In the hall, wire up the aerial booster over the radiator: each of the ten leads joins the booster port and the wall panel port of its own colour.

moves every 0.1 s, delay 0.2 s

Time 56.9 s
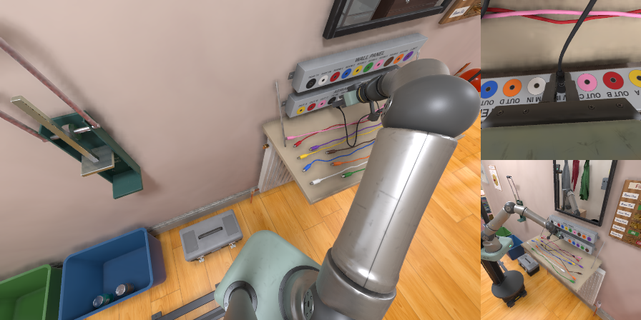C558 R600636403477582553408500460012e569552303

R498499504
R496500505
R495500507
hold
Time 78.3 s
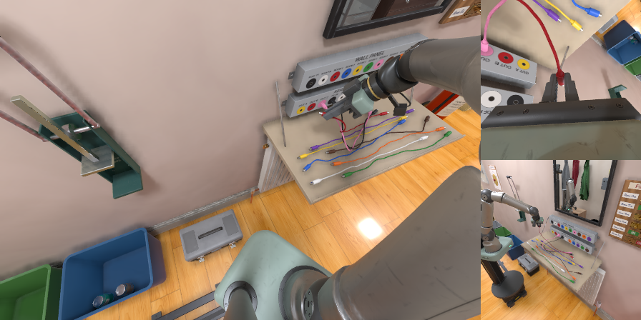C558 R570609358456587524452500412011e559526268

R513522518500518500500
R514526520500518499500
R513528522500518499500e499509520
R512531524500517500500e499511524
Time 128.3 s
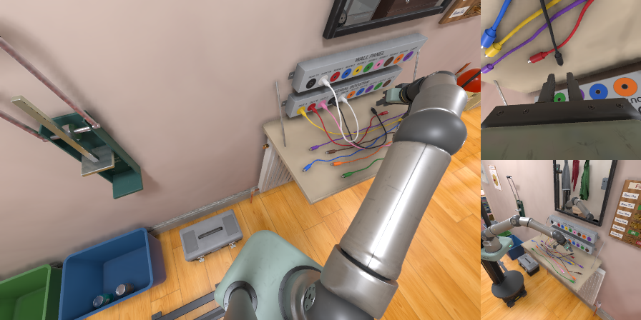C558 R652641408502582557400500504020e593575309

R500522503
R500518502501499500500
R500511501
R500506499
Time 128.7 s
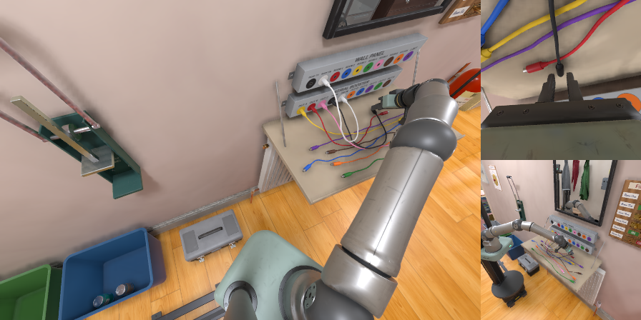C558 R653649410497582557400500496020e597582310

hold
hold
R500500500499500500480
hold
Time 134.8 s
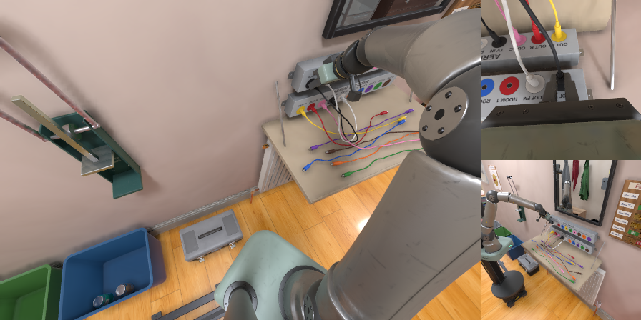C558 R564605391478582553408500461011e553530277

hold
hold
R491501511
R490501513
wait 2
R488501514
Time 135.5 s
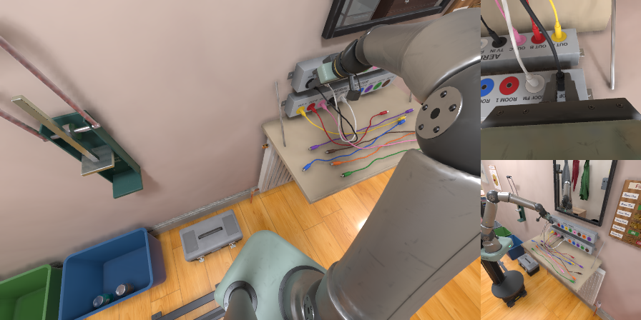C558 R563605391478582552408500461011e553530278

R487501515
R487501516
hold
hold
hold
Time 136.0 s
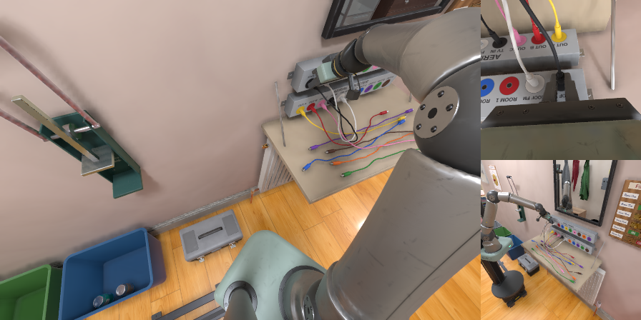C558 R563605391478583552408500461011e553530278

R486501517
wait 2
R492501508
R497501501
R498501500
hold
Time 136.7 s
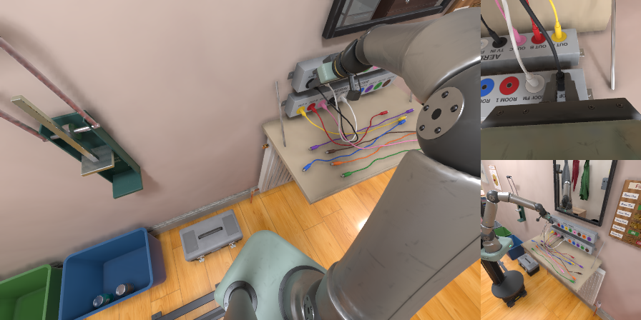C558 R564605390478581554408501461012e554529275

hold
R497501500502499502500
R497501500504500502500
R497501502503500501500
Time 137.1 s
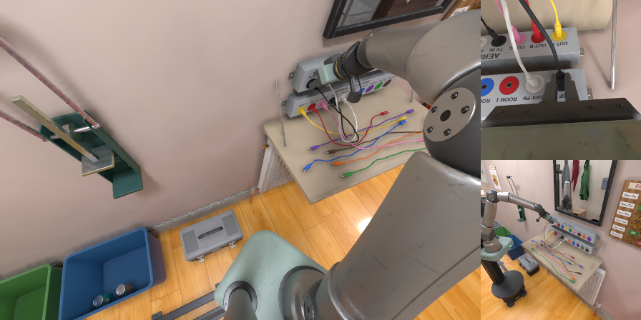C558 R564605390476580556408500461012e554529275

R495501504
R494501506
R493501508
R493501509501499501500
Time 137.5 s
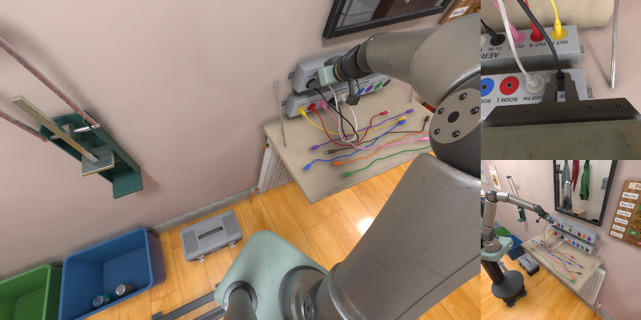C558 R564605391476579557408501461012e554529275

hold
hold
hold
R498500503
R502499498
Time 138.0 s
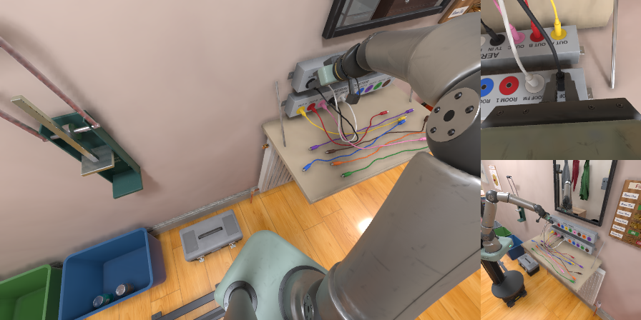C558 R563605391476579557408500461011e554529276

R502499497
hold
hold
R499500500
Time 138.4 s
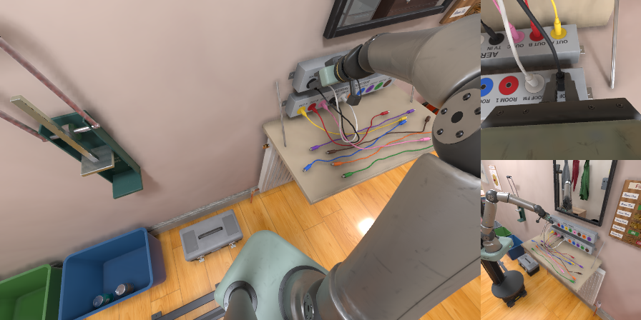C558 R564605390475578558408500461012e555529274

R496500502
R495500505
R493500507
R492501509
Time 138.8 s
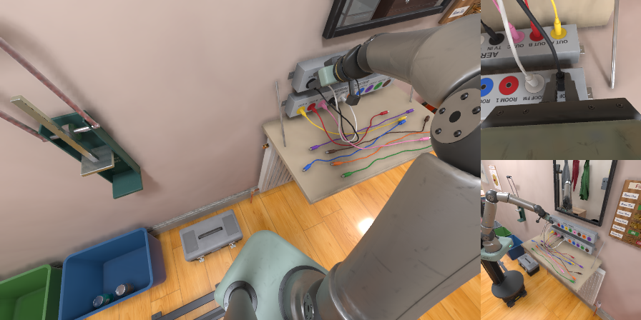C558 R564605391476578557408500461012e555529275

R491501511
R491501511
R491501510
hold
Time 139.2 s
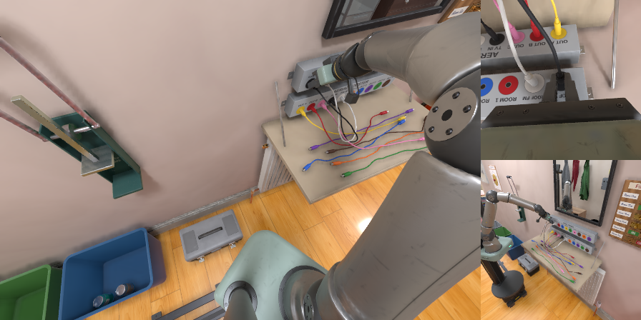C558 R563605391476579557408500461012e554529276

hold
R496500504
R501499500
R501499499
R501499498
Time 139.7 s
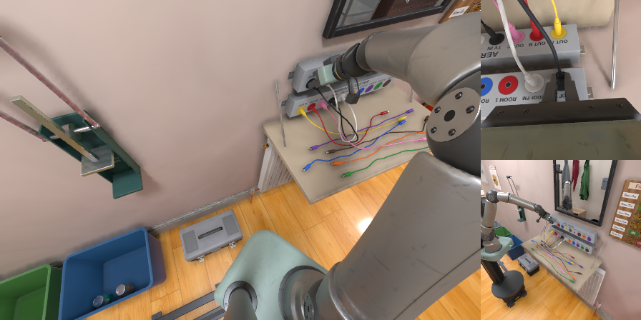C558 R564605391476578557408500461012e555529275

hold
hold
R500500500
hold
hold
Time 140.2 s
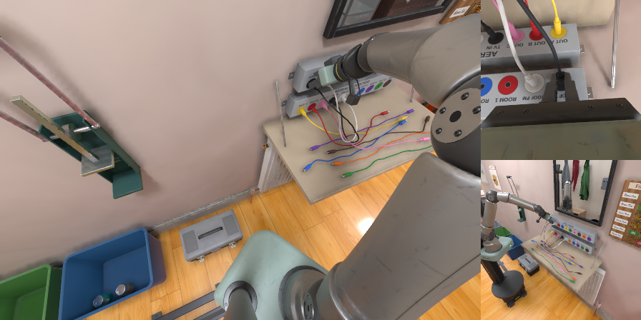C558 R564605391475578558408500460012e555529275

hold
R501500499500500500510
hold
hold
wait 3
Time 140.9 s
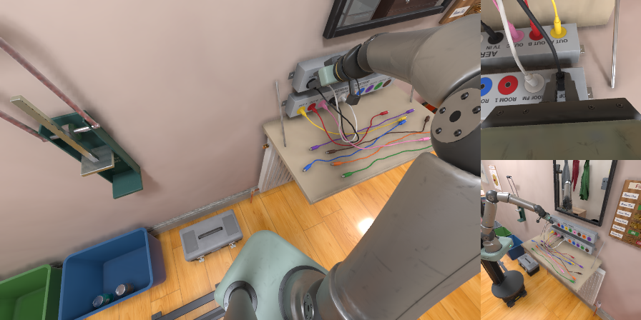C558 R564605391475578558408500460021e555529275

R501497499500501500500
R504491497500502500500
R511486496499505500500
R521485497499509500500
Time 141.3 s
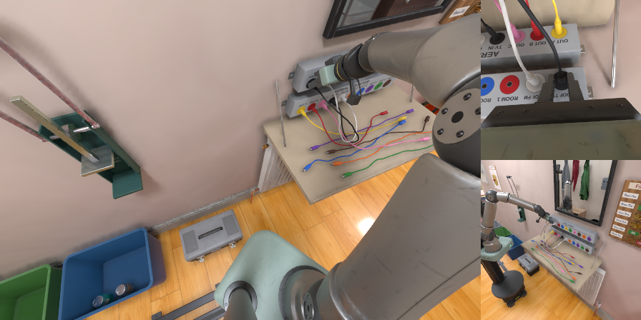C558 R565603390476578558408500462021e555528273

R530487500500512500500
R537492503500515500500
R540498506499517500500
R541504507499518500500
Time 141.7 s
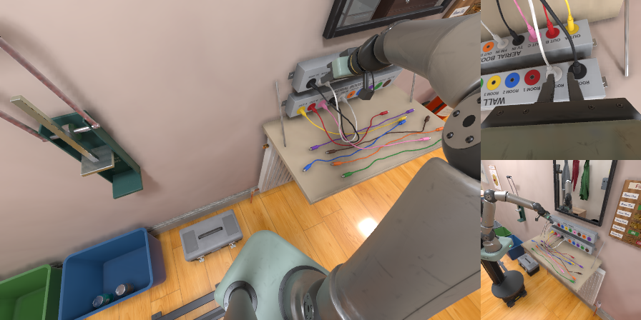C558 R577598390487578561402500479021e555528272

R542507507499518500500
R543509507500518500500
R542512507500518500500
R541513506499518500500
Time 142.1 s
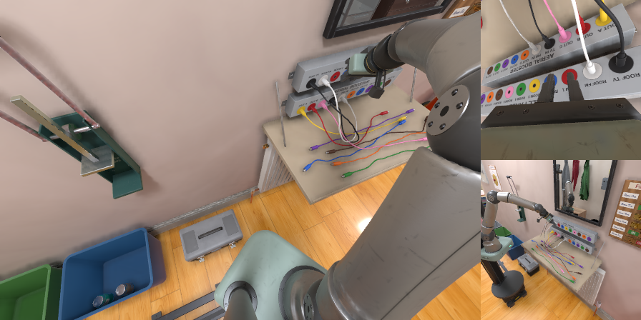C558 R596600393503579561400499506021e556531278

R540515506499518500500
R541517507500518500500
R540518507500518500500
R539519506499518500500
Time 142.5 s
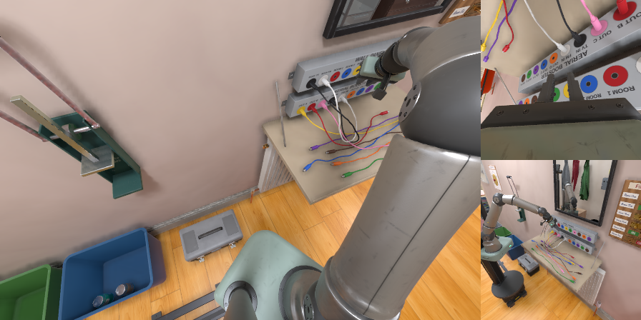C558 R614607396519580557406499533021e557537288

R539520506499518500500e499525530
R539521506499518500500
R538522506499518500500
R538523505500518500500
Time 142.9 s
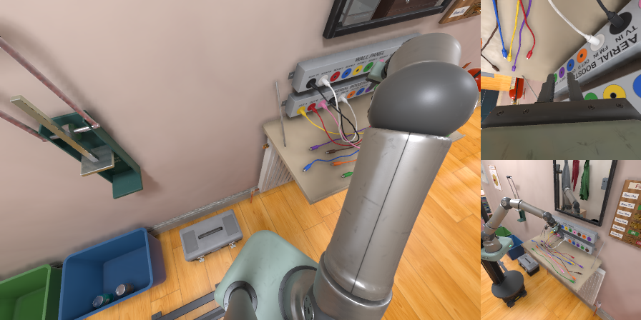C558 R631616399533581549418499558021e558547301

R538525506500518500500
R537526506499518500500
R535527506499517500500
R530525505500514500500
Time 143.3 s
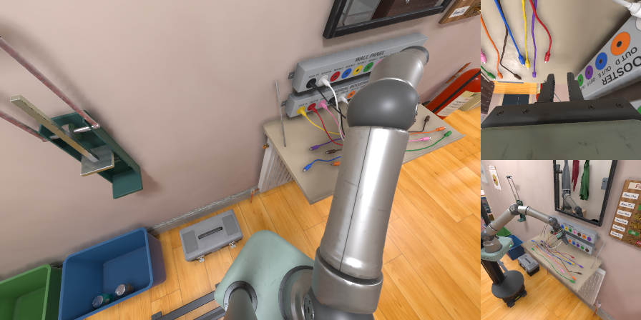C558 R648626402545582536437500578021e563564313

R525521504500511500500
R518516503500507500500
R510511502500504500500
R504505501
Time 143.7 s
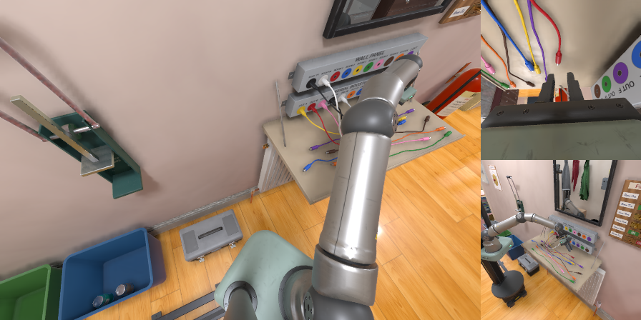C558 R659636404550582528452500587021e571578320

hold
hold
hold
hold
hold
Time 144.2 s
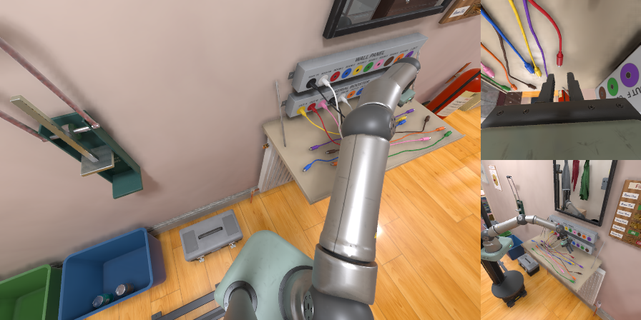C558 R660637405550582527453500588021e572580320

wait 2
R502505501
R504511503
R508517504
R510520504
R508521504
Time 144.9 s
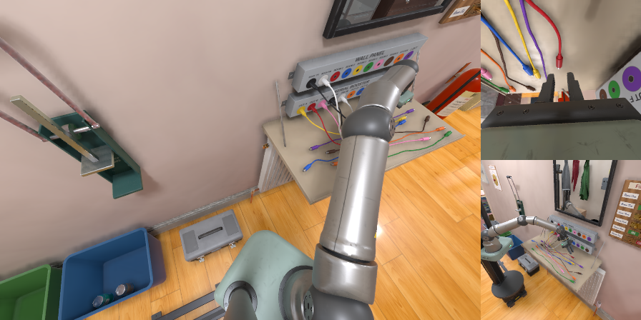C558 R662642406550582527453500588021e574584321

R503520502
R501516500
R500511500
hold
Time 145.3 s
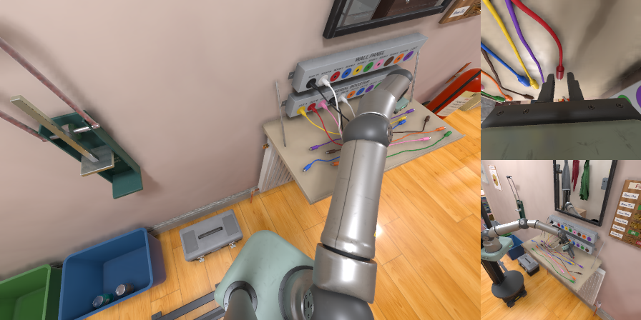C558 R664650407550582527453500588021e577589322

hold
R500500500500500500479
hold
hold
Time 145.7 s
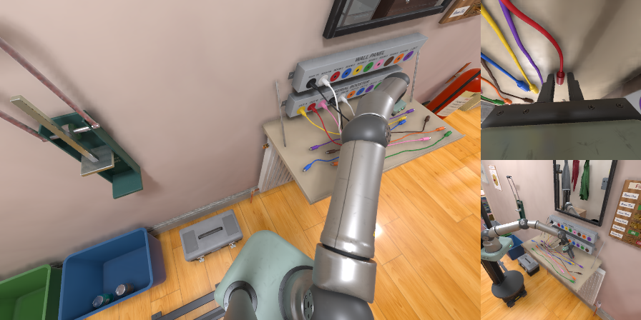C558 R664651407551582527453500588016e577590322

hold
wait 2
R499493500500499500500
R496485499500497500500
R490477497500493500500
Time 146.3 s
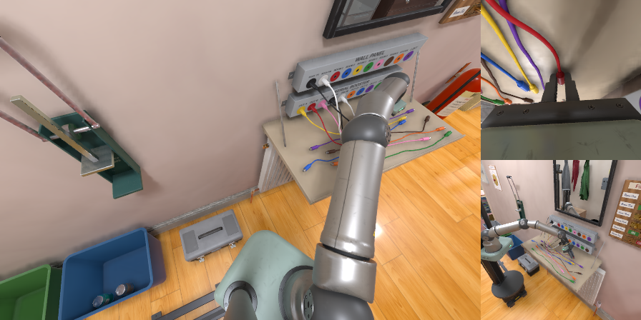C558 R664650406550582527452500588012e576589322

R485475495500489500500
R479474492500485500500
R474476490500483500500
R472478490500483501500e488458479
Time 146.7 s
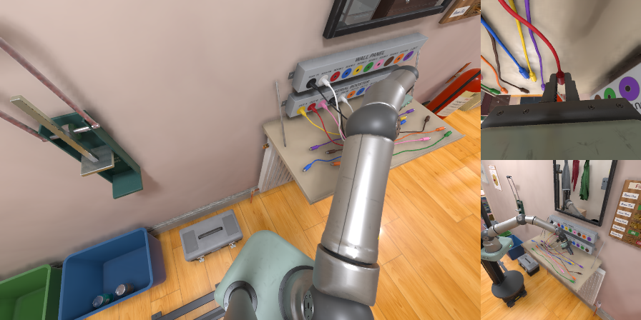C558 R657640404546582535439500579012e571574317

R471480489500483501500
R470481489499482500500
R470481488499482500500
R470482489500482500500
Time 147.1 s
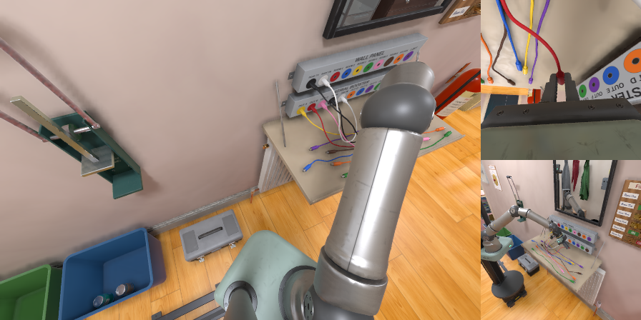C558 R644631399534582546420500560012e568556307

R470483488500482500500
R469483488500482500500
R469484489500482501500
R469484489500482501500
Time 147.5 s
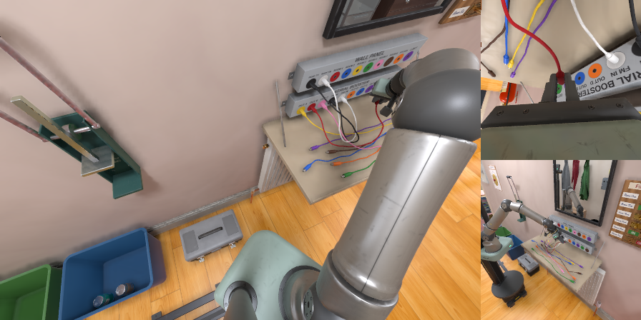C558 R631623394521581554407500536012e568543294

R469483489499482500500
R468483489499482500500
R468484490500482501500
R468485492500482501500
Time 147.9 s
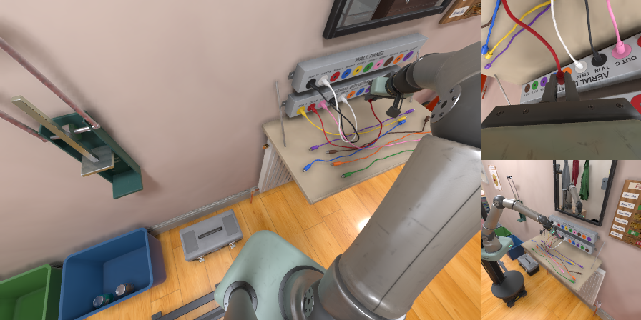C558 R617615389506582557400500509012e569536284

R468484493500482500500
R468485495500483500500
R470486498500483500500
R474489504500485500500
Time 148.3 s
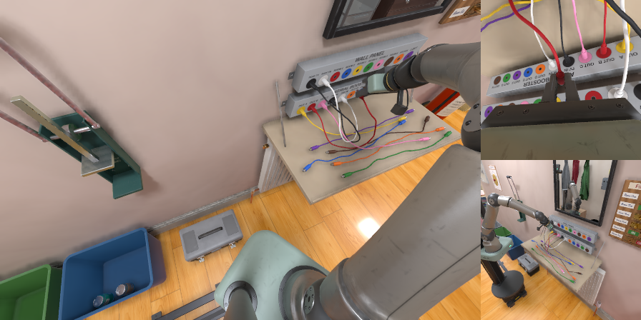C558 R603609386490582557402500482012e568532277

R478492508500488501500
R484495511500491501500e498505509
R490497511500494500500e498506510
R495499507
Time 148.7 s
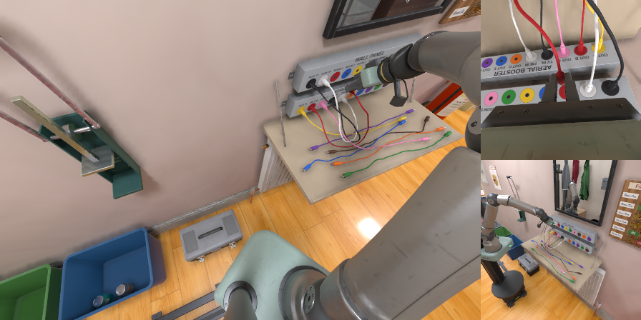C558 R593605388479582554407500464012e568533278

R499500502
hold
hold
R498500505
R496500509
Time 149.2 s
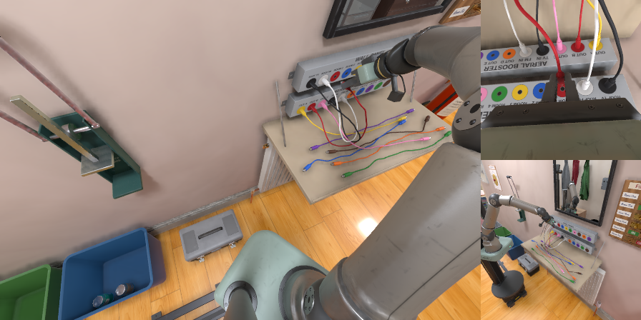C558 R592604390478582553408500461012e568533280

R495501512
R495500512
R495500511
R496500509
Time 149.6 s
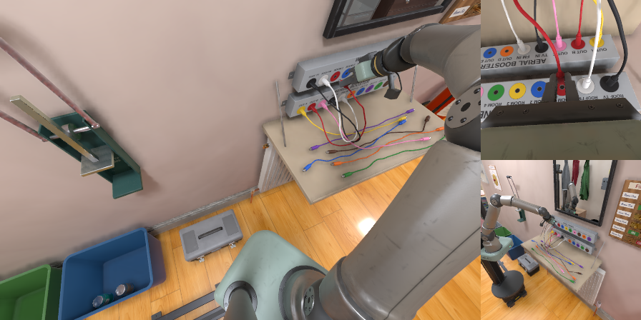C558 R590604394478582553408500462012e567535283

R498500507
R498500506
R497500504
R497500504
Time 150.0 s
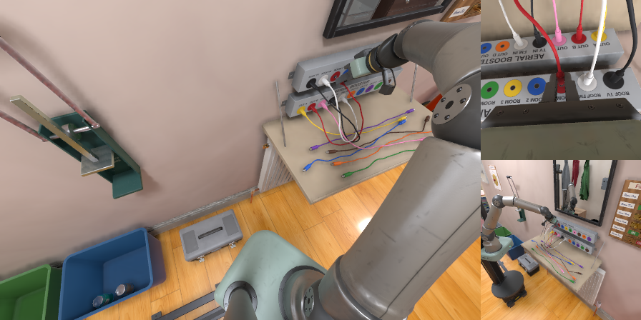C558 R589604398478582553408500462012e567537285

R496500505
R495500507
R494500509
R493500509501499500500
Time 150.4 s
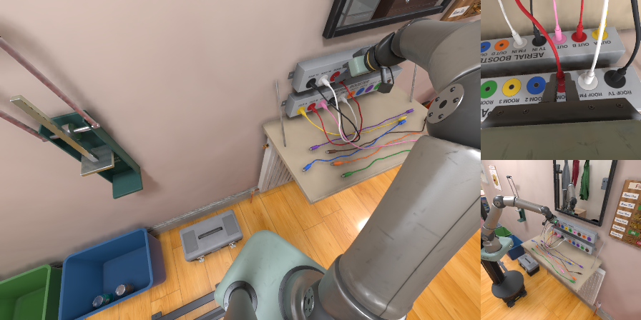C558 R588604399478582553408500462012e567537287

R492500511
R491500512
R491500510
hold
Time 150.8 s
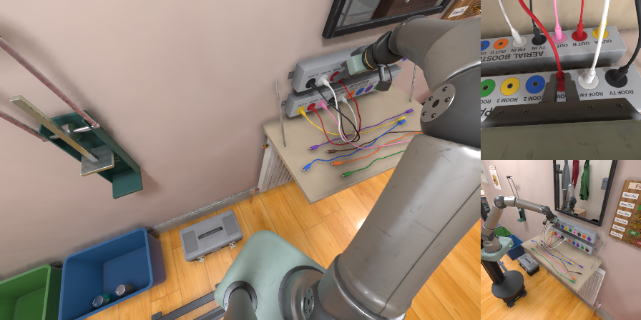C558 R587604401479583552408500462012e566538288

hold
R496499504
R500499500
R501499499
hold
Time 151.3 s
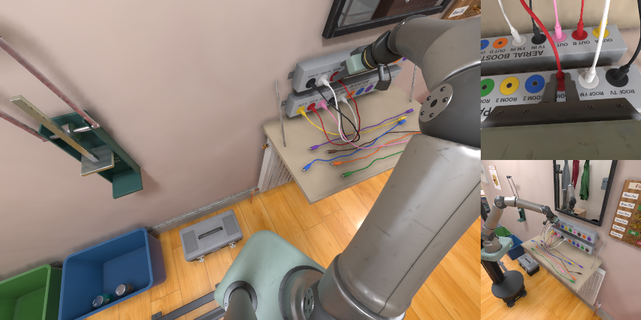C558 R587604400479583552408500462012e567538287

hold
hold
R500498499500500500510
R500498499500500500509
R500499499
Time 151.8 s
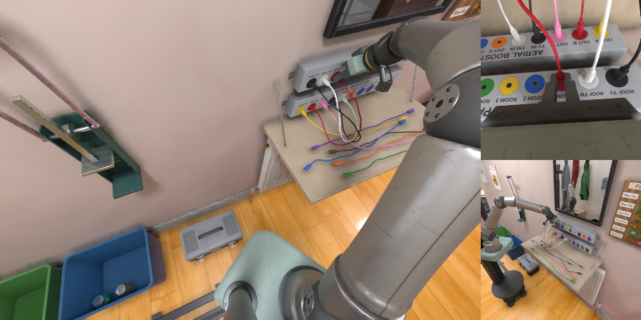C558 R588604400478582553408500461012e567538287

hold
R502497500500501500500
R505490498500503500500
R511487497501506500500
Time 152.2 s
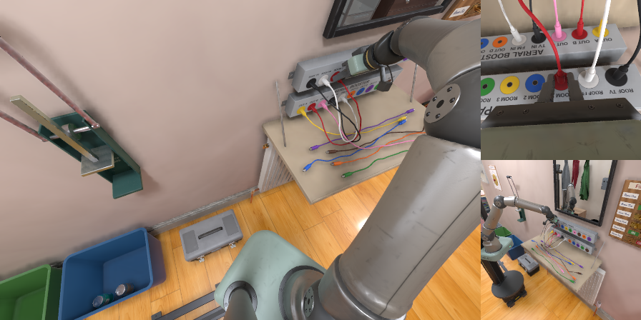C558 R588604400478582553408500461021e567537287

R519490499501510500500
R527495502501514501500
R532501504501516501500
R536505504501518500500
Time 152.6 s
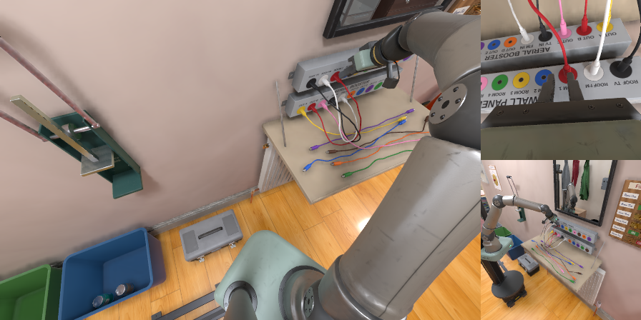C558 R594599399484581556404500473021e567537285

R537509503501518499500
R537512502501518499500
R538513501501519500500
R537514500501519500500
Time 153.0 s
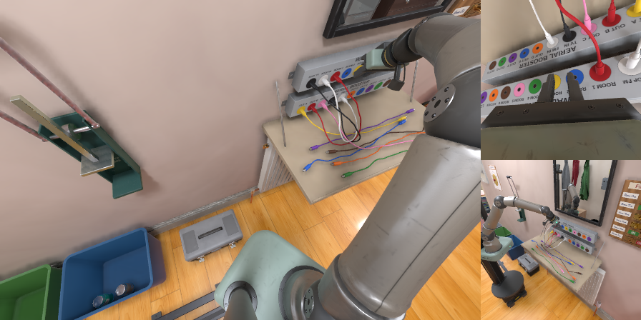C558 R610602401500580559400501499021e568539288

R536515500501518499500
R537515499501518499500
R537515498501518499500
R536516497501518499500
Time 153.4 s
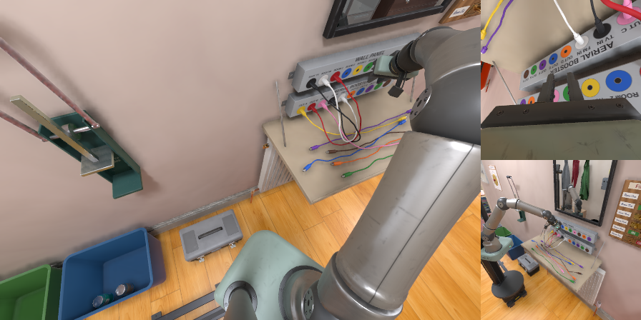C558 R626609401517580558404501527021e569543294

R536517496501518499500
R537517495501518499500e498518520
R536518495501518500500
R536519495501519500500
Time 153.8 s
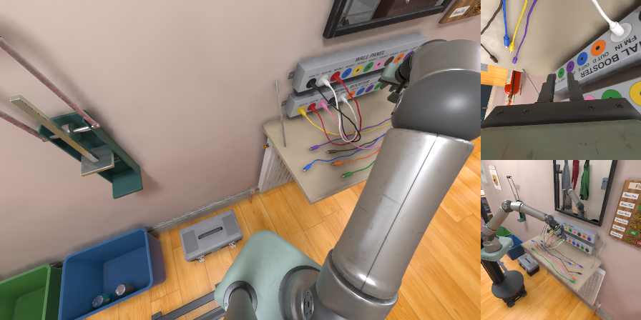C558 R643616400533579552415501552021e568550301

R536519494501519499500
R535520494501518499500
R536522494501518499500
R535522495501516499500
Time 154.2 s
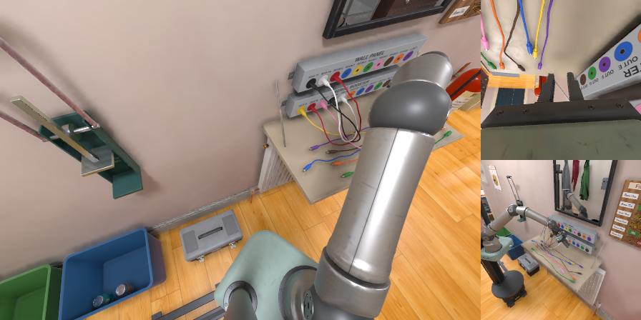C558 R658624398547578542433500574021e570562310

R529521497501514499500
R523518497500511499500
R517515498500507499500
R510510499500504500500
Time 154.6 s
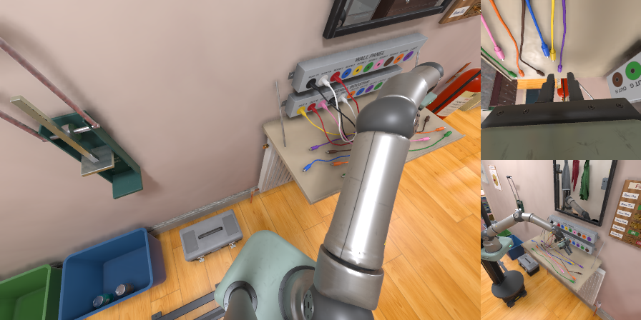C558 R672634396556577531452500588021e575576317

R503504500500502500500
hold
hold
hold
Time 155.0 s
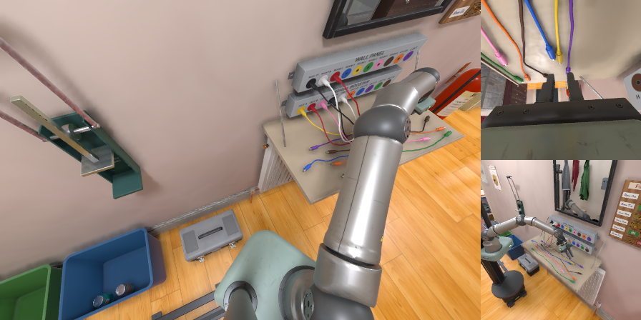C558 R676637396558577528457500590021e577579318

R504505502
R509510505
R516514507
R520515509
